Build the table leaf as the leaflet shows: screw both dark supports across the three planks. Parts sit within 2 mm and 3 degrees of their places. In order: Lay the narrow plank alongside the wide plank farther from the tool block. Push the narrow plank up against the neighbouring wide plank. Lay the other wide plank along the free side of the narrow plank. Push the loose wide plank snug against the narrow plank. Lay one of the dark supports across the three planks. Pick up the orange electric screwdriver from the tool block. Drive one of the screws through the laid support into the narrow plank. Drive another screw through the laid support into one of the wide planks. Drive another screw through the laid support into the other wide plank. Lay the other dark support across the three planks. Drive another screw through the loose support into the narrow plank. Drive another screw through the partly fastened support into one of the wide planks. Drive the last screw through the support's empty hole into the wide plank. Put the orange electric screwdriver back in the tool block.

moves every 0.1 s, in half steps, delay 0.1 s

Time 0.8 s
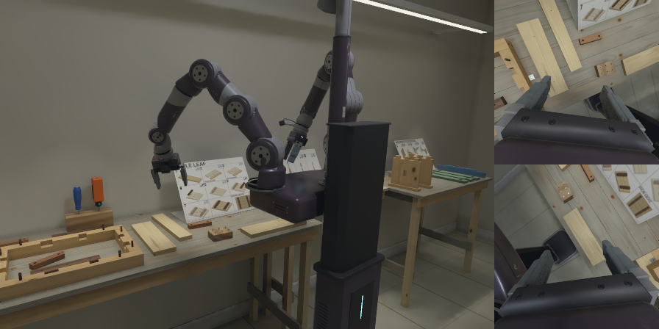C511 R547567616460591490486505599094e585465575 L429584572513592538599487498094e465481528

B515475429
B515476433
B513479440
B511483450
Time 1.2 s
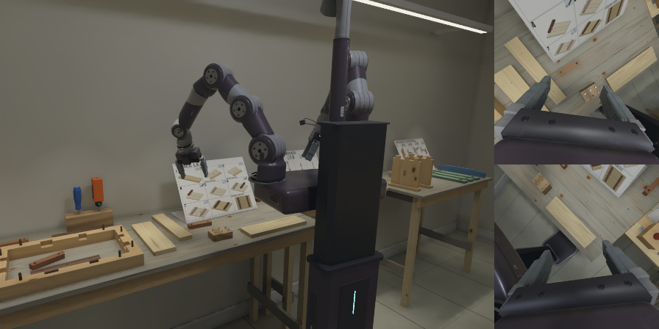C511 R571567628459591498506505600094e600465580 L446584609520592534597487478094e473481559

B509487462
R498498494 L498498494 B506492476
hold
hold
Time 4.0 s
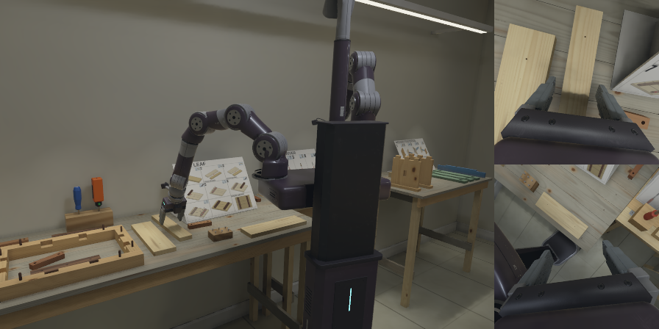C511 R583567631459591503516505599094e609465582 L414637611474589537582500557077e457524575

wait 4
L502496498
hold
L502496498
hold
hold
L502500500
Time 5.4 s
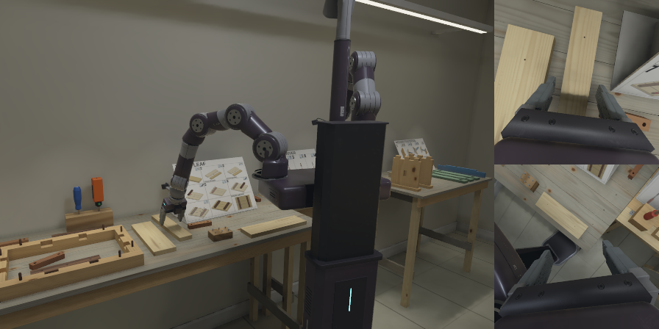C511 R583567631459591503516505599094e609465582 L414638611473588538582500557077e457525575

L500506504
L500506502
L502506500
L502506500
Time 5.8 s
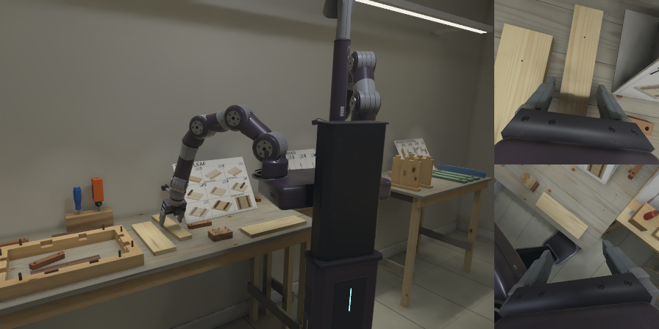C511 R583567631459591503516505599094e609465582 L413640612473588538582500557077e457527575

L500506502
L500506502
L500508502
L502508500
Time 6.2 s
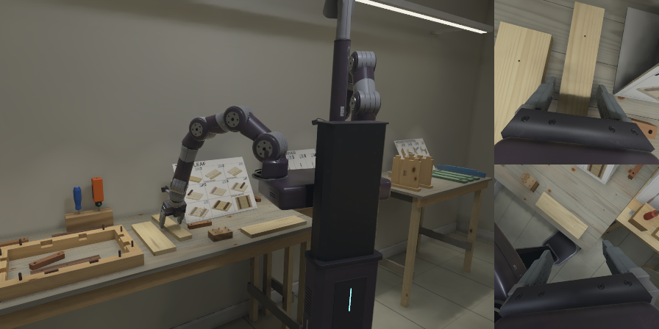C511 R583567631459591503516505599094e609465582 L413642613473588538582500557077e457529576

L500506500
L500504500
hold
hold
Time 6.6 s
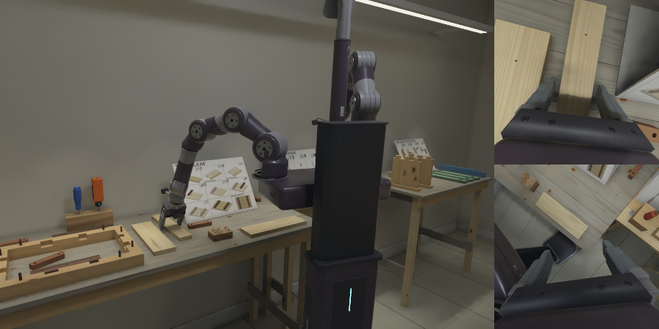C511 R583567631459591503516505599094e609465582 L413644613473588538582500557077e456531576

hold
L502498498500500500460
L502498498500500500460
L502498500500500500460
L502498500500500500490
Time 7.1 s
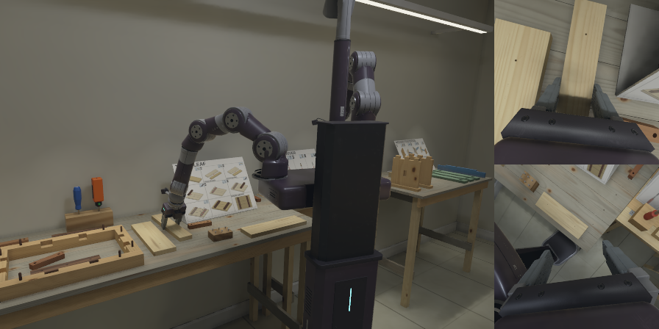C511 R583567631459591503516505599094e609465582 L413644613473588538582500557057e456531576

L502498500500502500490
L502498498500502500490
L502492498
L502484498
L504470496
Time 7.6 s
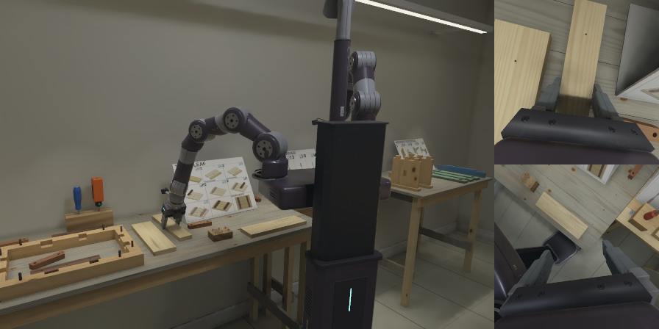C511 R583567631459591503516505599094e609465582 L413644613474589538582500557057e456531576

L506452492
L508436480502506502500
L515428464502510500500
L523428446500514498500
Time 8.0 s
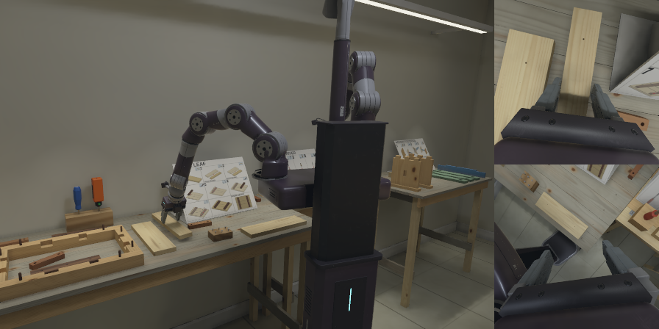C511 R583567632459591503516505599094e609465582 L413635611473588539583501555058e458522574

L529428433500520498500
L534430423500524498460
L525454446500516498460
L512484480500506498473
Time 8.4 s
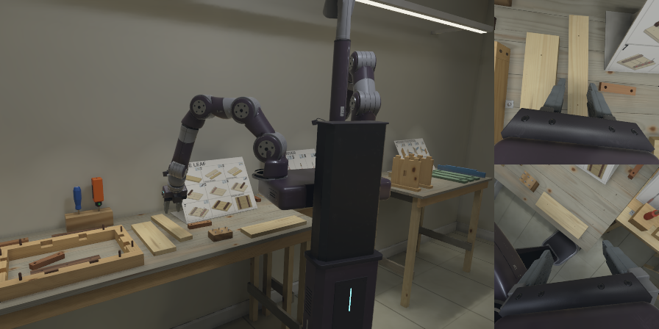C511 R583567631459591502516505599094e609465582 L419619597479588543590501544026e460506563

hold
L500500502500500500540
L500500506500498500540
L498506514500494500540
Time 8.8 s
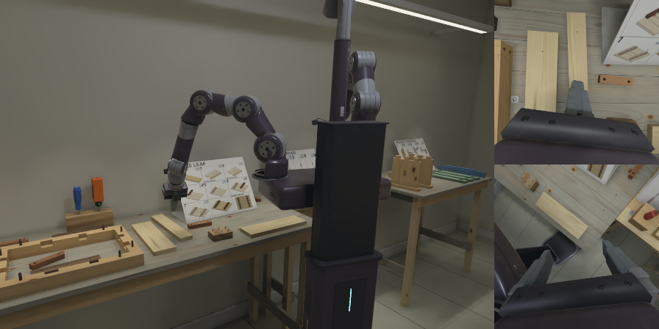C511 R583567631459591503516505599094e609465582 L420618595480588543591500541000e460504561

L493518526498488500540
L487528540498482500536
L483540548498480500500
L483552548500482500500
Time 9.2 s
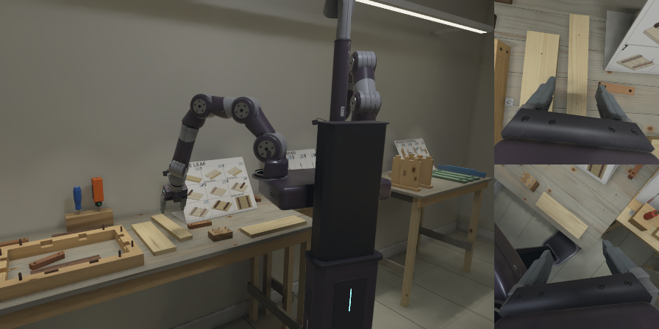C511 R583567631459591503516504599094e609465582 L418622601477589541587500549076e459508566

L487554538500486500500
L490550522
L494538510
L498524504
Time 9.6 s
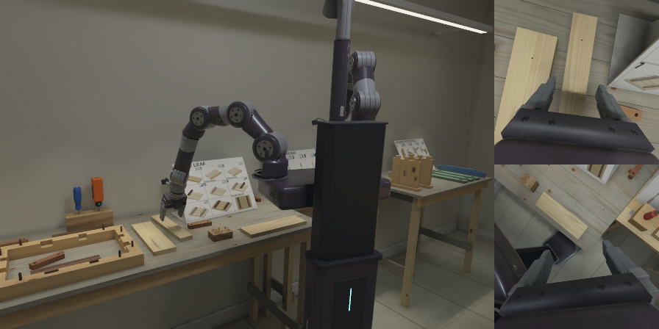C511 R583567632459591503516505599094e609465582 L415634609474589538582500557076e458520573

L500510502
L500502500
hold
hold
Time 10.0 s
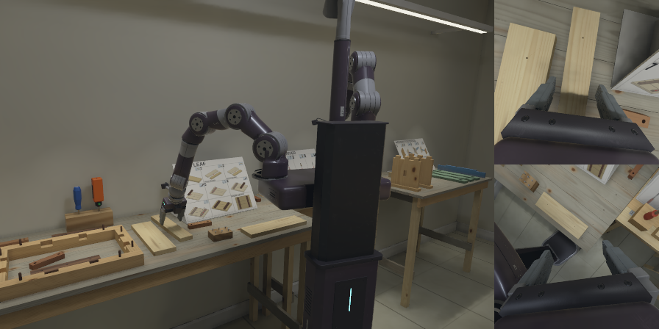C511 R583567631459591503516504599094e609465582 L414637610474589538582500557076e457524574

hold
L502500500
L502504500500498502500
L500508500
L500508500
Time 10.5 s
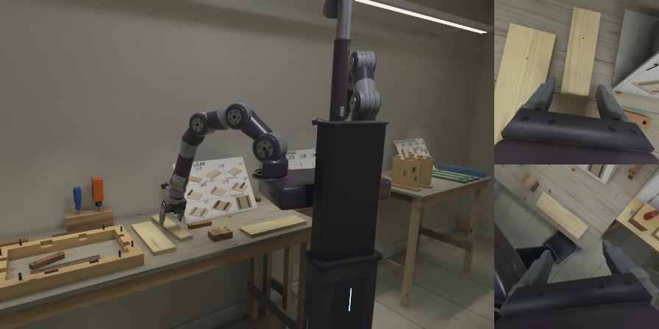C511 R583567631459591503516505599094e609465582 L414638610473589538582500558076e457525574

L500508500502500500500
L500508502
L500510502
L500508502
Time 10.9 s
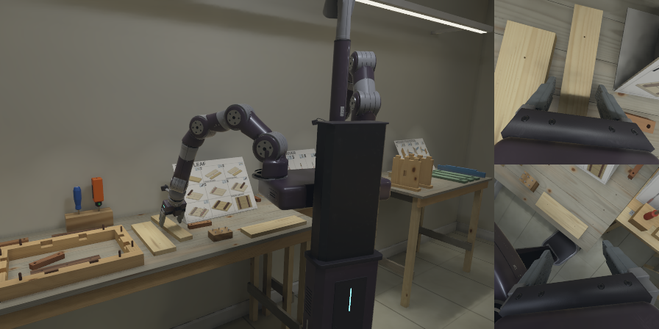C511 R583567631459591503516505599094e609465582 L413640611473588538581500558076e457528574

L502508500
L500508500
L500508500
L500508502
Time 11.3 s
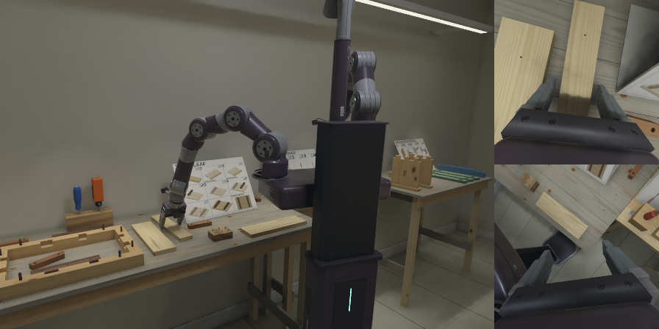C511 R583567631459591503516505599094e609465582 L413643611473588538582500558076e457530575

L502506500
hold
hold
L502496500500500500460
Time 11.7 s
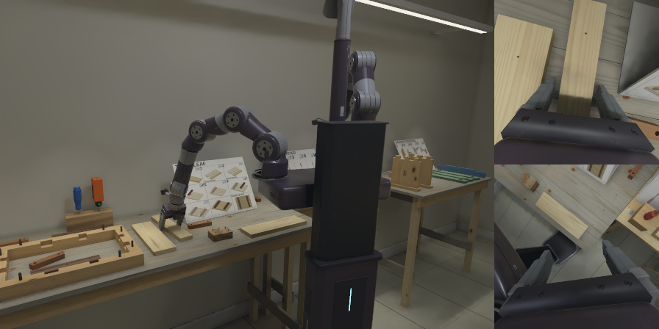C511 R583567631459591503516505599094e609465582 L413645611473588538582500558076e457532575

L502498500500500500460
L502498498500500502460
hold
L502496500500500500500
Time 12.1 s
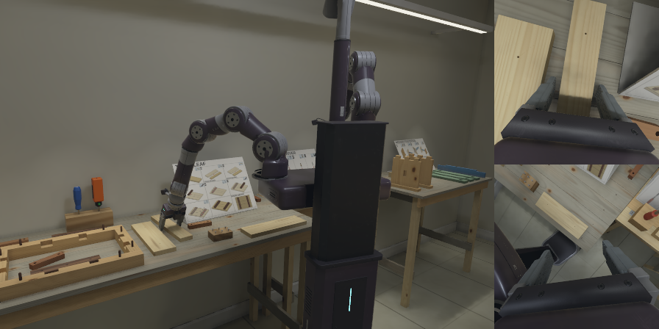C511 R583567631459591503516505599094e609465582 L413644611472588538581500558076e457532575

hold
L502498498500500500460
L500498498500500500490
L500498498500500500490
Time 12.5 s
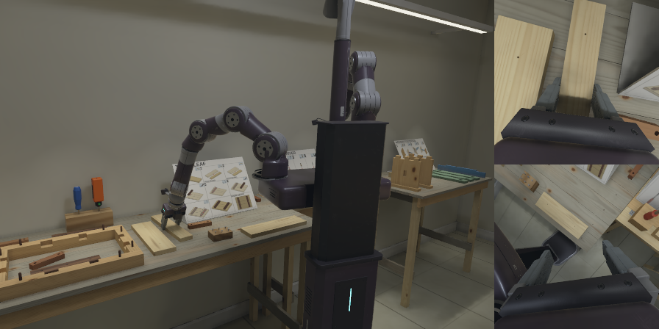C511 R583567631459591503516505599094e609465582 L413644611473588538582500558057e457532575

L502498498500500500490
hold
L502492498
L502484498
L502468496
L504452492500502500500
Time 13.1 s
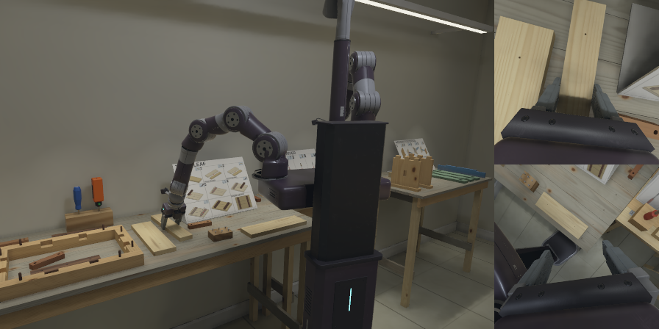C511 R583567631459591503516505599094e609465582 L413643611473588538582500558057e457530575

L510436478500506500500
L517426462500512500500
L525424446500516500500
L531426431500520500500
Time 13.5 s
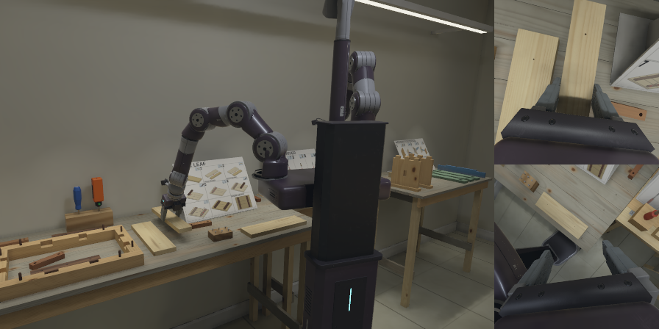C511 R583567632459591503516505599094e609465582 L414631607474588539584500554057e458518571

L534426423500522498500
L536428419500524498500
L538434425500524498500
L541440433500526498500
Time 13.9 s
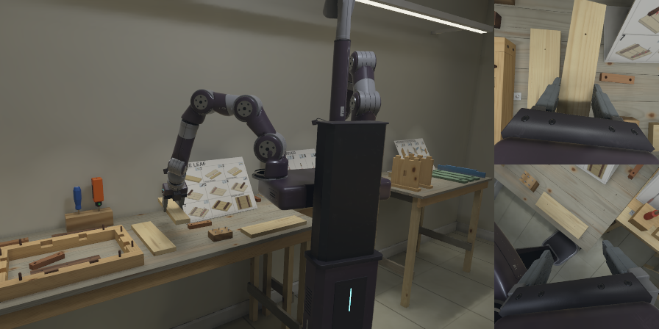C511 R583567631459591503516505599094e609465582 L421615591480588543592501540057e461502558

L551454455500528498500
L564472481500530498500
L576492512500532500500
L587510538500534500500
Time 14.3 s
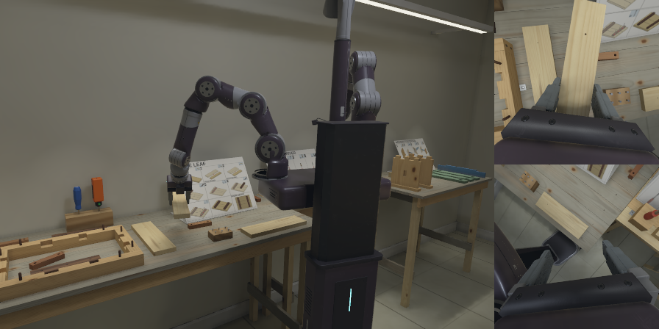C511 R583567631459591503516504599094e609465582 L432606581490588546598500520057e466492550

L595522554500536498500
L597526560500538498500
L597526560502538500500
L597526558502536500500
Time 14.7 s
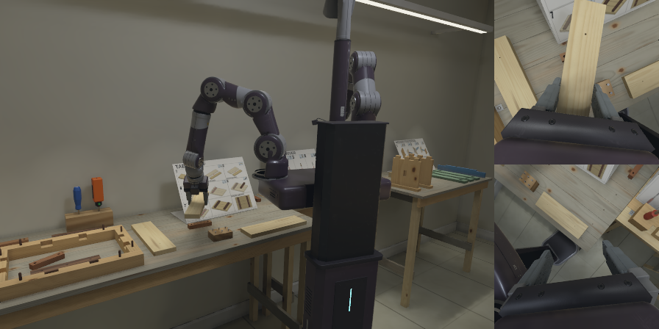C511 R583567631459591503516504599094e609465582 L451610591503589546600500494057e470493558

L599526556502536498500
L599526558502538498500
L595524558500536500500
L595524558500536500500
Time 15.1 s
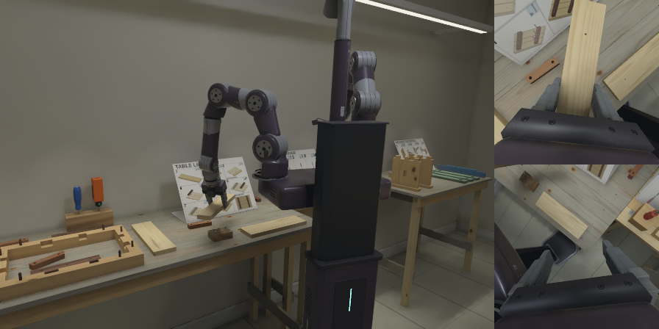C511 R583567631459591503516504599094e609465582 L471616604515589544594500467057e476498570

L595526556502536498500e537526565
L595526556502536498500e539530569
L595526558502536498500
L595524558502538500500
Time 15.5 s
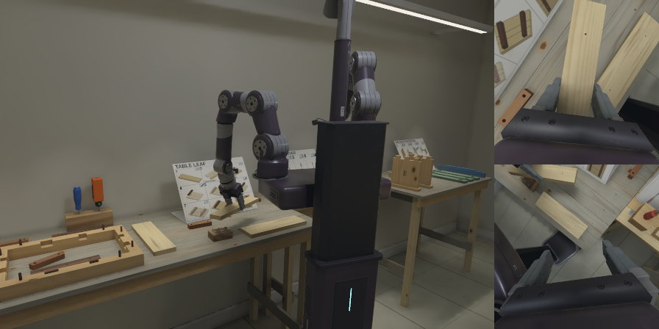C511 R583567631459591503516504599094e609465581 L492623618526589538582500443057e485504585

L593526556502536500500
L587526552502534498500
L575530544502530498500
L561534533502524498500
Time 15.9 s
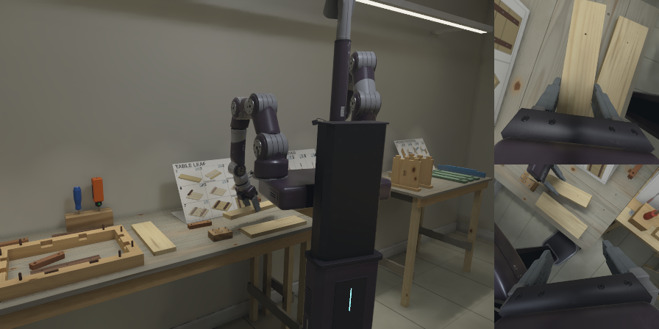C511 R583567632459591503516504599094e609465581 L512629630536589529564500423057e497511598

L542536521502516500500
L522534510502508500500
L510526502
L502518498
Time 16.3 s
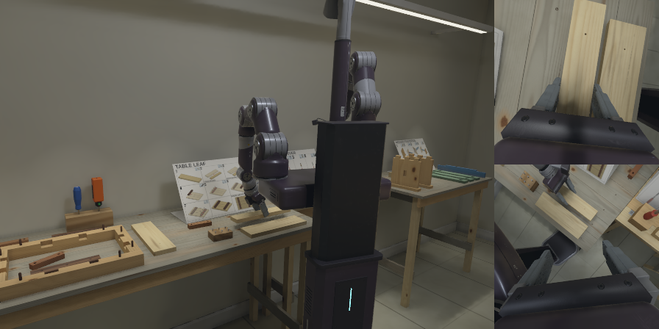C511 R583567632459591503516505599094e609465581 L521637636539589525553500415057e502519605

L500508496
L500502498
hold
hold
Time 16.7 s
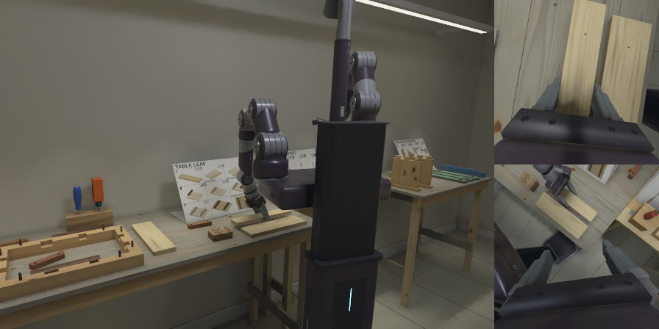C511 R583567631459591503516505599094e609465581 L522640636540588525553500415057e503522606

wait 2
L500500498
L502502498
L504504496
L504504496
